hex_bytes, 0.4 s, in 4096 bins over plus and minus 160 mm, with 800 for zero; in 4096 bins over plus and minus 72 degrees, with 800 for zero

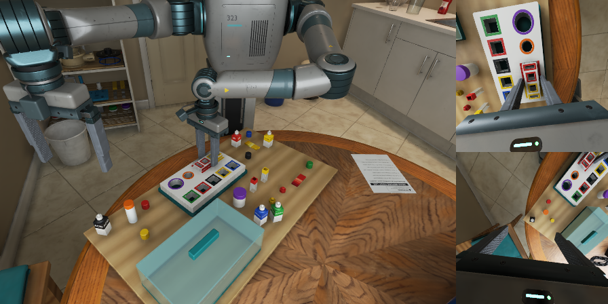R -306 368 436, 0 100 0, 98 0 -19, 128. L -49 565 691, 0 100 0, -76 0 65, 46. Camera 1382, 2 61 79, 100 -3 0

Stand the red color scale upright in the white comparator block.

80080080080080080000074F6A162E7F9797800A4F
